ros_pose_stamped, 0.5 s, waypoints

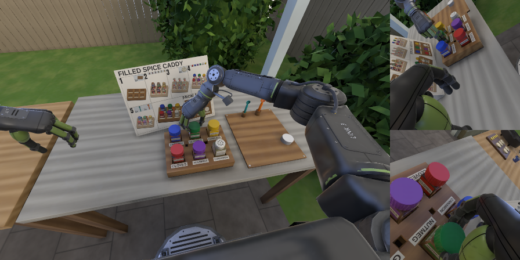R 510 -87 97, -1 -1 -100, -24 97 -1, 42, tips 15 15 124, 24 72 125, 6 72 125, -10 40 64, -21 39 58. L 412 333 211, -1 0 -100, -17 99 0, 61, tips 15 -9 125, 24 -85 126, 6 -85 125, -10 -40 66, -21 -39 60. Base. Head -11 50. Camera 99 -13 571, 63 -12 -77, -19 -98 0
right_pose: {position: {x: 0.5100, y: -0.0866, z: 0.0973}, orientation: {x: 0.121, y: -0.993, z: 0.007, w: 0.004}}
right_gripper: {position: 0.0419}
right_thumb: {thumb_x: 0.0148, thumb_y: 0.0153, thumb_z: 0.1242}
right_index: {index_x: 0.0242, index_y: 0.0721, index_z: 0.1253}
right_middle: {middle_x: 0.0060, middle_y: 0.0724, middle_z: 0.1250}
right_ring: {ring_x: -0.0096, ring_y: 0.0401, ring_z: 0.0637}
right_little: {little_x: -0.0211, little_y: 0.0387, little_z: 0.0579}
left_pose: {position: {x: 0.4117, y: 0.3326, z: 0.2115}, orientation: {x: 0.085, y: -0.996, z: 0.000, w: 0.004}}
left_gripper: {position: 0.0608}
left_thumb: {thumb_x: 0.0151, thumb_y: -0.0088, thumb_z: 0.1247}
left_index: {index_x: 0.0241, index_y: -0.0846, index_z: 0.1255}
left_middle: {middle_x: 0.0062, middle_y: -0.0848, middle_z: 0.1255}
left_ring: {ring_x: -0.0096, ring_y: -0.0404, ring_z: 0.0660}
left_little: {little_x: -0.0214, little_y: -0.0388, little_z: 0.0597}
base: {forward: 0.0000, left: 0.0000, turn_left: 0.000}
head: {pan: -0.190, tilt: 0.873}

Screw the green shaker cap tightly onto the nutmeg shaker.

right_pose: {position: {x: 0.5103, y: -0.0874, z: 0.0961}, orientation: {x: -0.266, y: -0.964, z: 0.005, w: 0.000}}
right_gripper: {position: 0.0269}
right_thumb: {thumb_x: 0.0159, thumb_y: 0.0322, thumb_z: 0.1212}
right_index: {index_x: 0.0222, index_y: 0.0611, index_z: 0.1233}
right_middle: {middle_x: 0.0060, middle_y: 0.0624, middle_z: 0.1230}
right_ring: {ring_x: -0.0095, ring_y: 0.0401, ring_z: 0.0582}
right_little: {little_x: -0.0206, little_y: 0.0395, little_z: 0.0533}
left_pose: {position: {x: 0.4118, y: 0.3333, z: 0.2110}, orientation: {x: 0.085, y: -0.996, z: 0.000, w: 0.004}}
left_gripper: {position: 0.0611}
left_thumb: {thumb_x: 0.0151, thumb_y: -0.0084, thumb_z: 0.1247}
left_index: {index_x: 0.0242, index_y: -0.0847, index_z: 0.1255}
left_middle: {middle_x: 0.0062, middle_y: -0.0857, middle_z: 0.1254}
left_ring: {ring_x: -0.0096, ring_y: -0.0405, ring_z: 0.0655}
left_little: {little_x: -0.0212, little_y: -0.0388, little_z: 0.0597}
base: {forward: 0.0000, left: -0.0001, turn_left: 0.000}
head: {pan: -0.187, tilt: 0.873}
